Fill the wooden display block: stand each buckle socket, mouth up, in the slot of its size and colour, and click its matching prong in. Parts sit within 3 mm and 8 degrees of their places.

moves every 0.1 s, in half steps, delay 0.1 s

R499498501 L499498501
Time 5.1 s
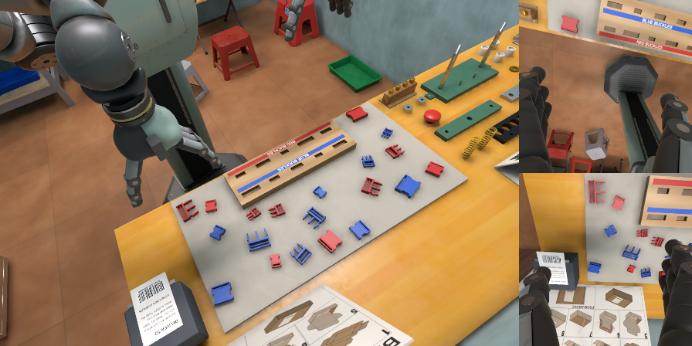C554 R450597323499600500581500559126t500425645i523574647m500574647r477574647e378512340 L523580409499600500420499441126t500576645i523426647m500426647r477426647e515504485

B501504499
B505513495
L500500503 B511526490
R506500503 B516538486
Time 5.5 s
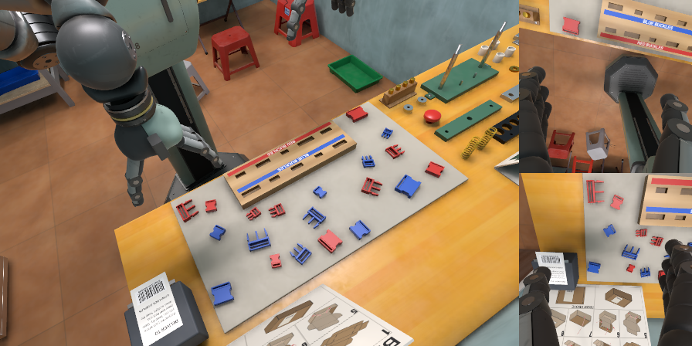C554 R452597324500600500581500558126t500425645i523574647m500574647r477574647e380512341 L525580409500600500419500442126t500576645i523426647m500426647r477426647e518504485

B519548483
B522555480
B524557478
B524556479
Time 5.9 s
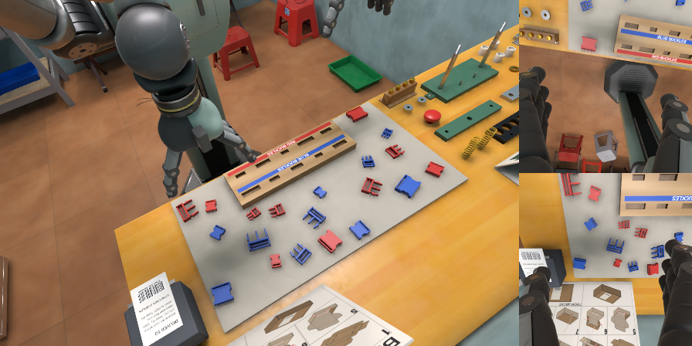C554 R468597327499600500584501554126t500425645i523574647m500574647r477574647e395512347 L546580408499600500416499446126t500576645i523426647m500426647r477426647e540504484

B521551481
B518545483
B514535486
B509523491
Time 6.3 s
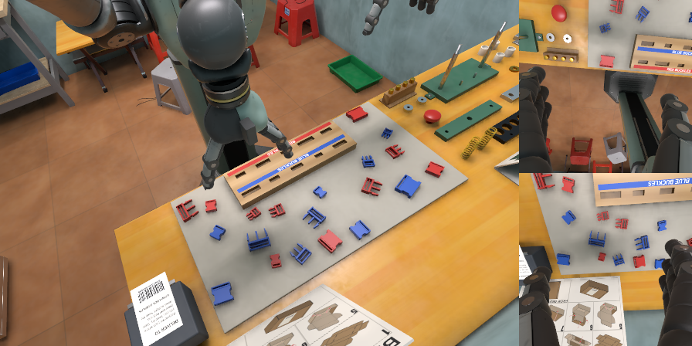C554 R484597328499600500587501549126t500425645i523574647m500574647r477574647e412512353 L566581405499600500413499451126t500576645i523426647m500426647r477426647e565504482

B504510496
L490496500
hold
hold
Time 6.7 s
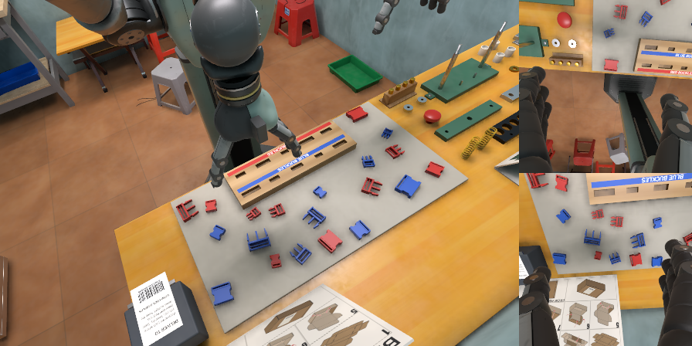C554 R486597328499600500588501548126t500425645i523574647m500574647r477574647e416512354 L568580404499600500412499452126t500576645i523426647m500426647r477426647e571504481

hold
hold
hold
hold
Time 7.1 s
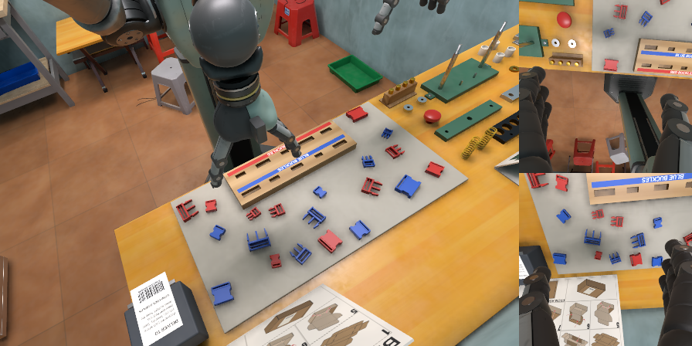C554 R486597328499600500588501548126t500425645i523574647m500574647r477574647e416512354 L569580404499600500412499452126t500576645i523426647m500426647r477426647e571504481

hold
hold
L500498503
L503496505499498502500
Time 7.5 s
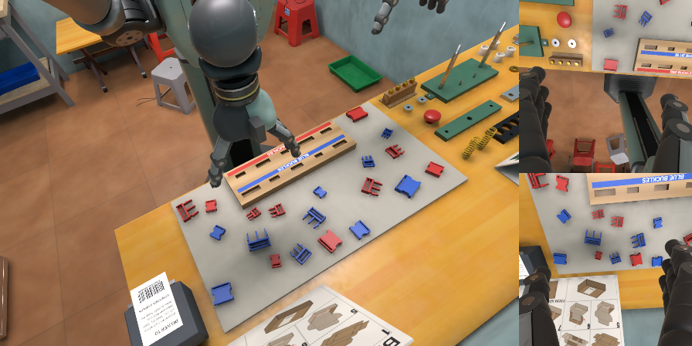C554 R486597328499600500588501548126t500425645i523574647m500574647r477574647e416512354 L569580404499600500412499452126t500576645i523426647m500426647r477426647e571504481

L505492507496498502500
L506488508493496502500e500502518
L510484510492496504500e500502526
L511482514492494506500e502506530
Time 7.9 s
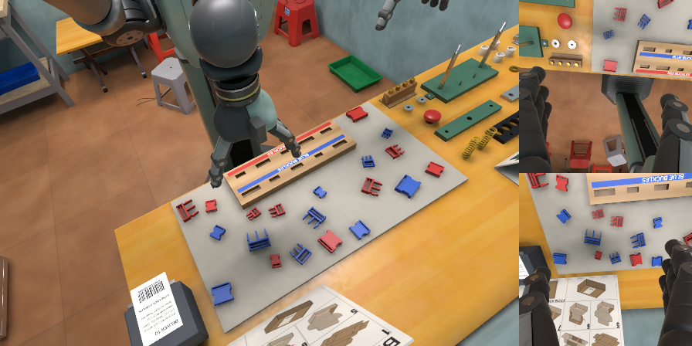C554 R486597328499600500588501548126t500425645i523574647m500574647r477574647e416512354 L570579405498600497414496450126t500576645i523426647m500426647r477426647e572505484

L513482516489494507500e504510537
L515482517488494508500e504512542
L515480517487494510500e505516545
L515478520484494510500e505520551
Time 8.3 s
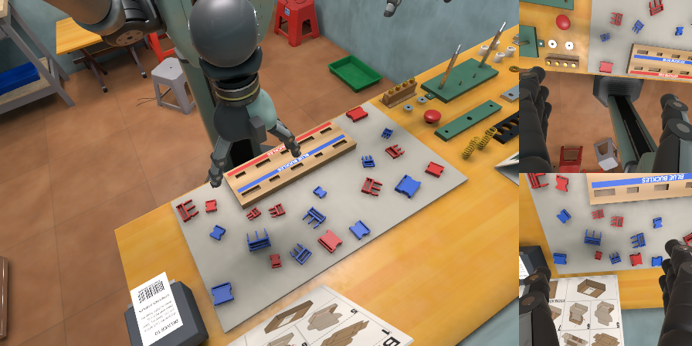C554 R486597328499600500588501548126t500425645i523574647m500574647r477574647e416512354 L574575408492599488416487447126t500576645i523426647m500426647r477426647e572507492

L515476520483496512500e505524553
L512476520481496513500e507530555
L510478519480496515500e507536555
L509480518477498515500e510542554
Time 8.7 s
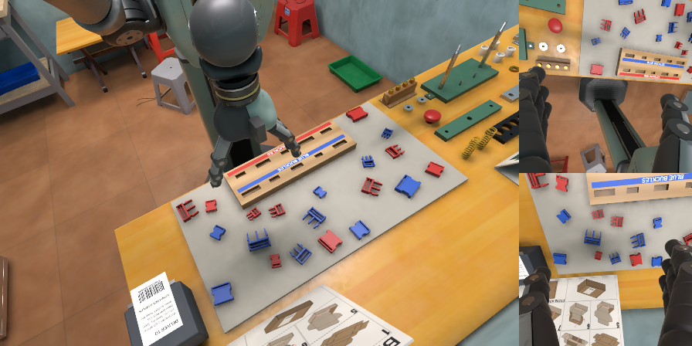C554 R486597328499600500588501548126t500425645i523574647m500574647r477574647e416512354 L577570412483595474420472447126t500576645i523426647m500426647r477426647e574512504

L507480516476500517500e511548553
L503480515475502518500e512552549
L498480512474504520500e515558545
L495482506474506520500e517562537
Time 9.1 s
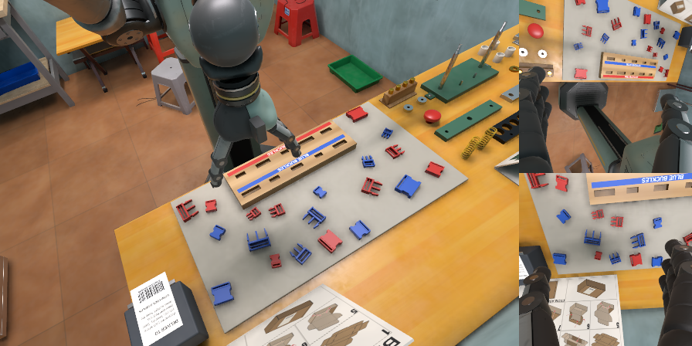C554 R486597328499600500588501548126t500425645i523574647m500574647r477574647e416512354 L579566415471586457425452454126t500576645i523426647m500426647r477426647e576523517

L490484502472510519500e519566528
L486482499472512519500e521570522
L481478495472514519500e524570512
L476478491472518519500e526570503
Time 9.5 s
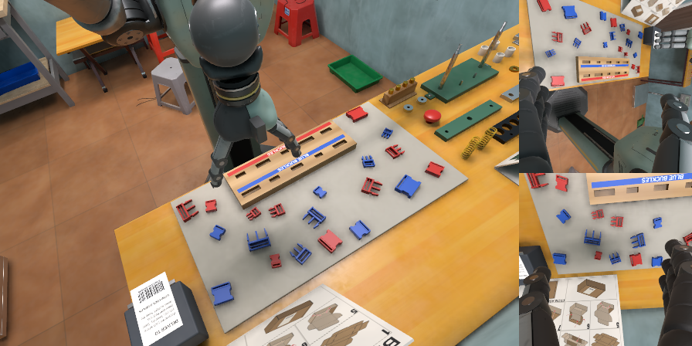C554 R486597328499600500588501548126t500425645i523574647m500574647r477574647e416512354 L577562415456570444431434472126t500576645i523426647m500426647r477426647e580538524

L472476487472520516500e526566493
L466476485472522516500e527566483
L461474481473526514500e530560476
L456476477476526514500e529554462
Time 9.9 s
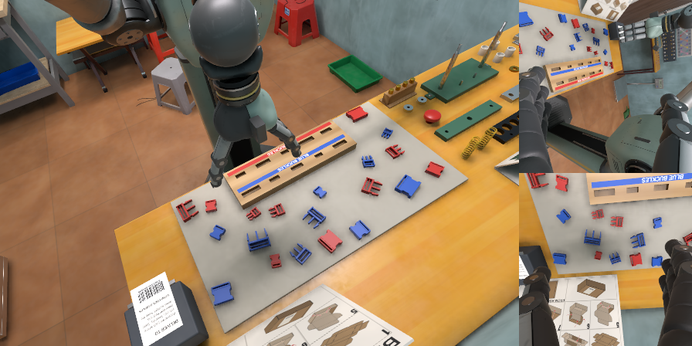C554 R486597328499600500588501548126t500425645i523574647m500574647r477574647e416512354 L571556412439551439438422498126t500576645i523426647m500426647r477426647e585553523

L457488470485522516500e535554451
L457506457498516519500e535550438
L457530445514508521500e534544427
L454548437525504520500e533536418
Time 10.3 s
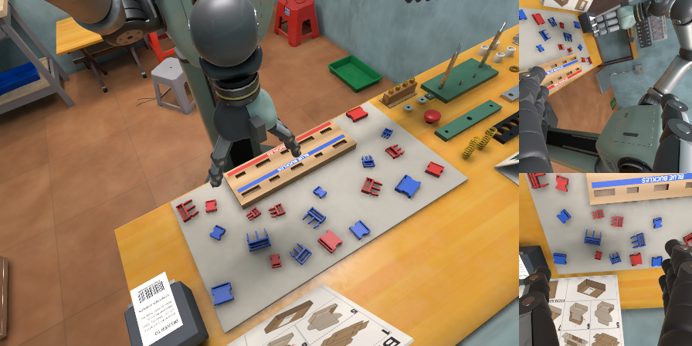C554 R486597328499600500588501548126t500425645i523574647m500574647r477574647e416512354 L562556404425538446449415512126t500576645i523426647m500426647r477426647e592564513

L446554433531504515500e531520412
L441556436535504511500e523510408
L436554443537502505500e517504406
L435556450537502499500e514492410
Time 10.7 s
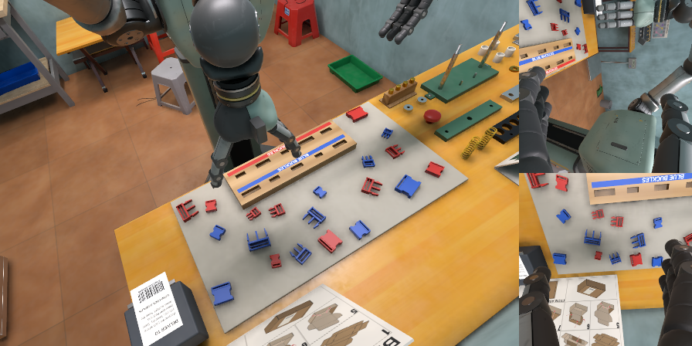C554 R486597328499600500588501548126t500425645i523574647m500574647r477574647e416512354 L551568390419541458459409491126t500576645i523426647m500426647r477426647e599569495

L436554458535502492500e508482414
L441552465533500488500e503476420
L446550471531500487500e498470426
L452546476528500484500e496468429
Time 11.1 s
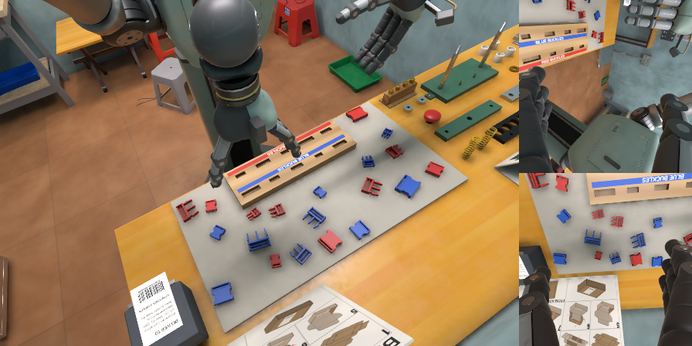C554 R486597328499600500588501548126t500425645i523574647m500574647r477574647e416512354 L538580381421554472454417469126t500576645i523426647m500426647r477426647e601566477

L460544483526498480500e492466434
L467542486524496481500e487466440
L475538490521496481500e489464453
L481534495518496481500e485468455
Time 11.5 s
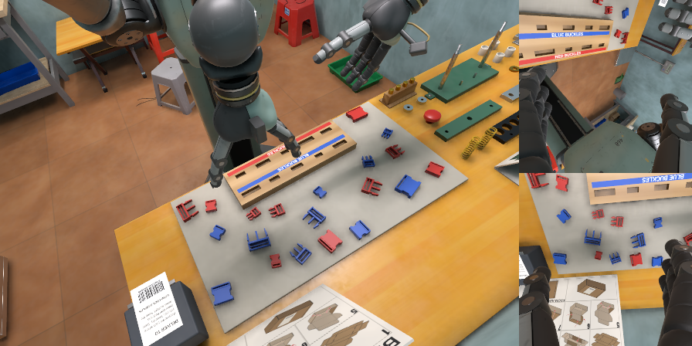C554 R486597328499600500588501548126t500425645i523574647m500574647r477574647e416512354 L531591377429568483445431453126t500576645i523426647m500426647r477426647e599559463

L487530497515496481500e486470460
L491524498514496483500e487472466
L494520498511496486500e489476473
L496516499507496488500e489480478
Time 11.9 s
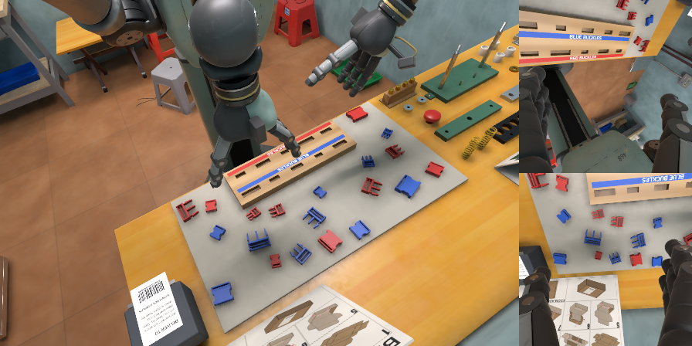C554 R486597328499600500588501548126t500425645i523574647m500574647r477574647e416512354 L529597376439578489438444444126t500576645i523426647m500426647r477426647e596552456

L497510500505498491500e493486484
L497506503e493490489
L499502502501500498500e495496491
hold
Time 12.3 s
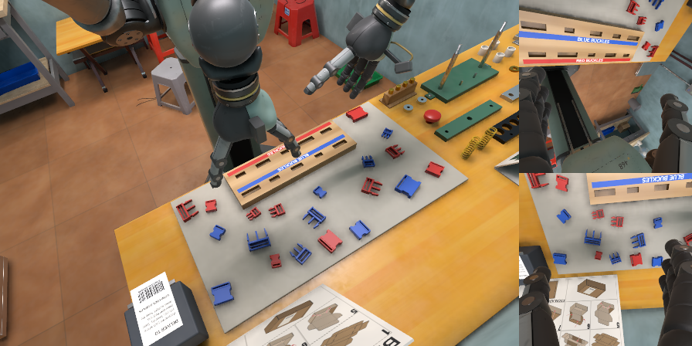C554 R486597328499600500588501548126t500425645i523574647m500574647r477574647e416512354 L528600376443582492436450442126t500576645i523426647m500426647r477426647e595549453

hold
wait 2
L496498502
L495496503
hold
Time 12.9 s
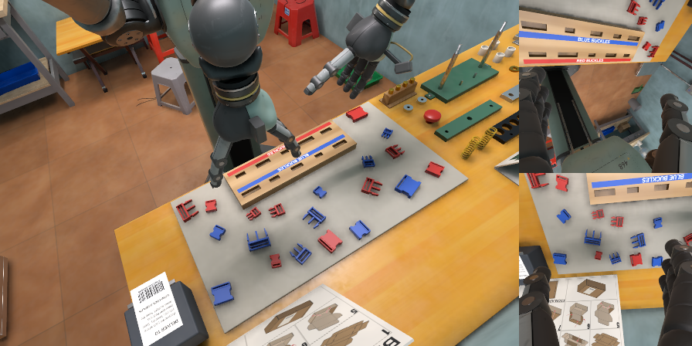C554 R486597328499600500588501548126t500425645i523574647m500574647r477574647e416512354 L528600376443582492436450441126t500576645i523426647m500426647r477426647e595549452

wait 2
Li500498499r500498499
Li500490495r500490495
Li500486493r500486493
Li500480489r500480489
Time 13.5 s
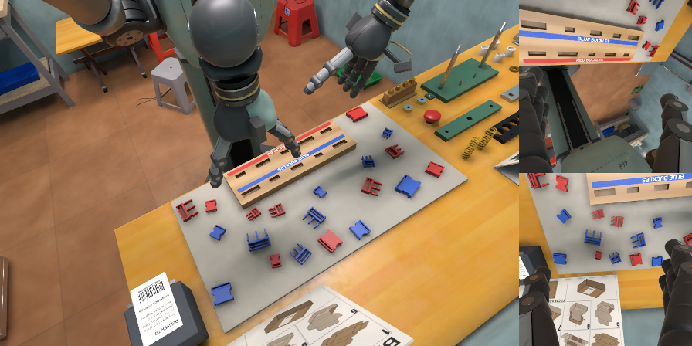C554 R486597328499600500588501548126t500425645i523574647m500574647r477574647e416512354 L528599376443582492437450441126t500576645i523421644m500426647r477421644e595549453

Li500484491r500484491
Li500487491r500487491
Li500491492r500491492
hold
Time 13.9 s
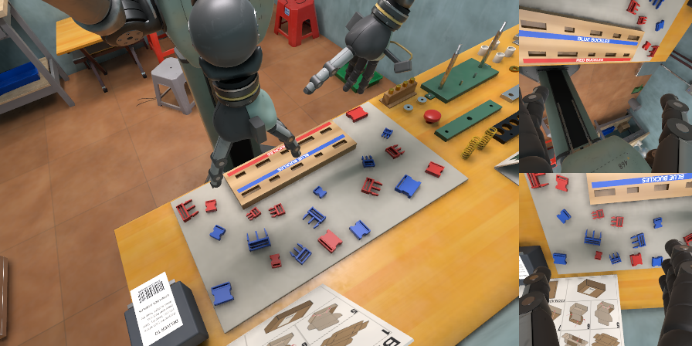C554 R486597328499600500588501548126t500425645i523574647m500574647r477574647e416512354 L528599376443582492437450441126t500576645i523402633m500426647r477402633e595549453

hold
Ri500503499r500503499
Ri500511495r500511495 Li500499500r500499500
Ri500517491r500517491
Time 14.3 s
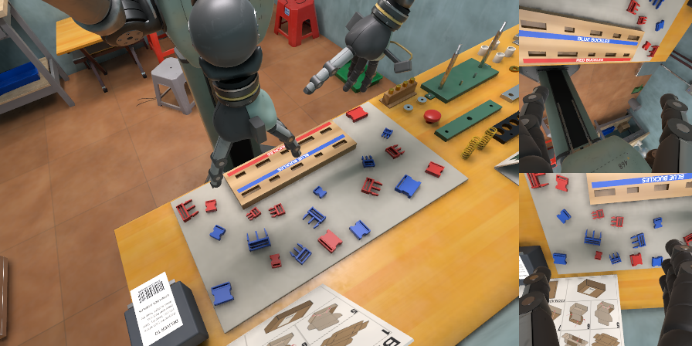C554 R486597328499600500588501548126t500425645i523575646m500574647r477575646e416512354 L528599376443582492437450441126t500576645i523398629m500426647r477398629e595549453

Ri500519489r500519489
Ri500514491r500514491
Ri500512491r500512491
Ri500509493r500509493
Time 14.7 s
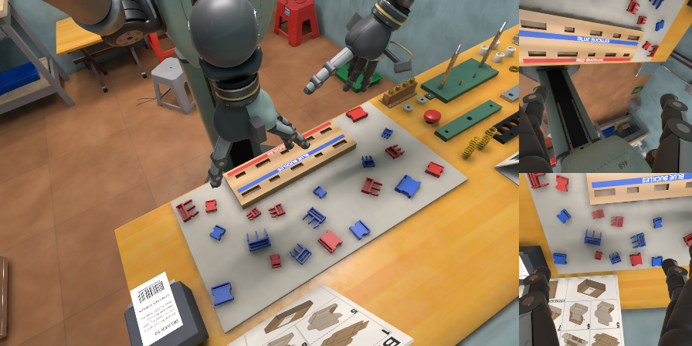C554 R486597328499600500588501548126t500424645i523594636m500574647r477594636e416512354 L528599376443582492437450441126t500576645i523397629m500426647r477397629e595549453

hold
Ri500504497r500504497
R499494502500490500500t500504500m500496500 L503498497501500498500t500496500m500504500
R500486503501472498500t500507500m500493500 L510496488t500493500m500507500
